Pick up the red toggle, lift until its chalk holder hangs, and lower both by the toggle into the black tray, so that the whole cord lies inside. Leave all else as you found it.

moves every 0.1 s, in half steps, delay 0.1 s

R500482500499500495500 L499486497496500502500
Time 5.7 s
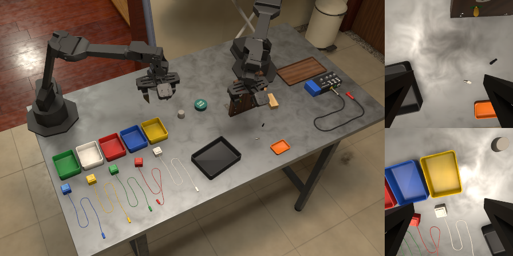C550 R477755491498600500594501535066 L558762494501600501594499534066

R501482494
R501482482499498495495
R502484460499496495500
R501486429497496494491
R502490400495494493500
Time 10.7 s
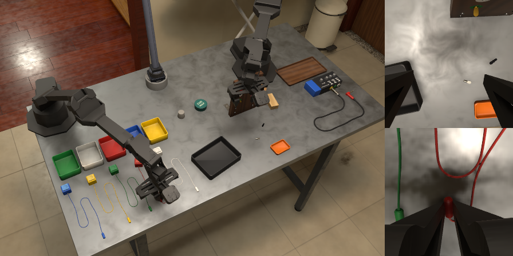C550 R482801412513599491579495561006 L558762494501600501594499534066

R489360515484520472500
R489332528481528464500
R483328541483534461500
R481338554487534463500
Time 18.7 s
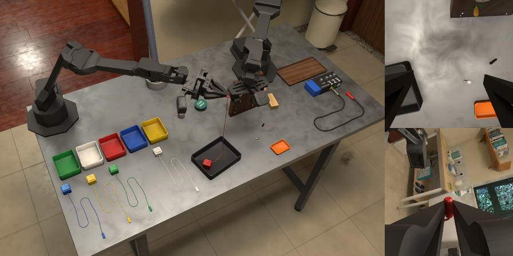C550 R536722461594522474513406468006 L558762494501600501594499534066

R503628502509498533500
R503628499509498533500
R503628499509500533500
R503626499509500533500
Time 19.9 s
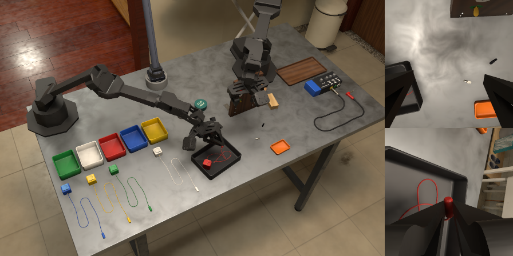C550 R539787461568571482559432456006 L558762494501600501594499534066

R518528508
R513508498499498497500
R509492496
hold
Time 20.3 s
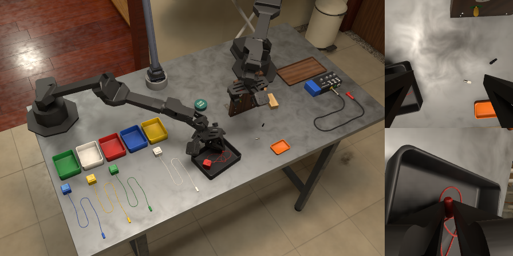C550 R541797464564575484563436456006 L558762494501600501594499534066

hold
hold
R510478494
R509482492497500494510
hold
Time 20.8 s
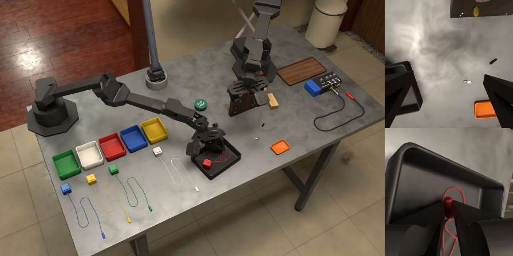C550 R541798463565575484563436456010 L558762494501600501594499534066

hold
hold
R505482496
R504472498
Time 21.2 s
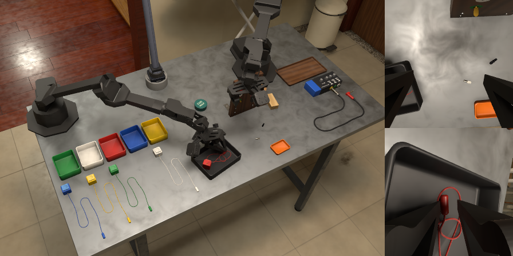C550 R541797463565574484562435456016 L558762494501600501594499534066

R501456498
R496424500
R487386502498498496513
R483348502
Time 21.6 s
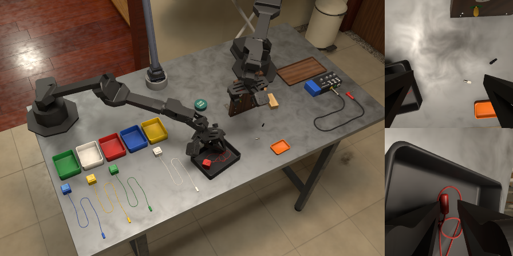C550 R540796463563576484564437455017 L558762494501600501594499534066

R480322502496500491522
R476326502
R471344502
R476370502
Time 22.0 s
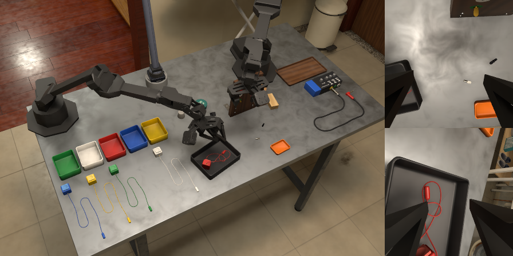C550 R536778464563576484564437456039 L558762494501600501594499534066

R481394501
hold
hold
hold
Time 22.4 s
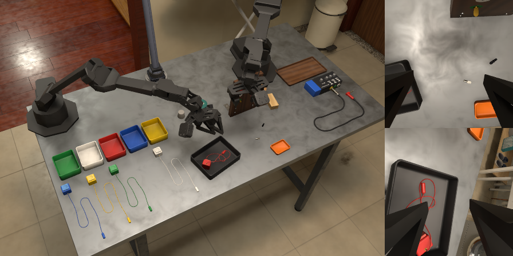C550 R534772465563576484564437456039 L558762494501600501594499534066

hold
R498440496
hold
hold
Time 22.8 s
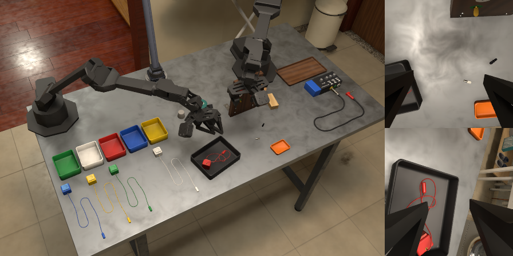C550 R533772465563576484564437456039 L558762494501600501594499534066

hold
hold
hold
hold
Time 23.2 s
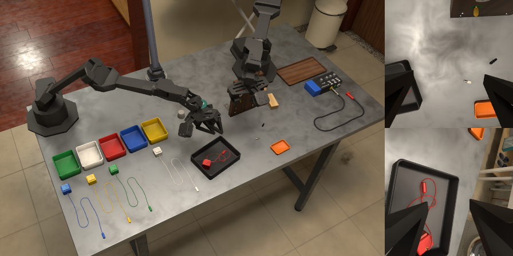C550 R533772465563576484564437456039 L558762494501600501594499534066

done
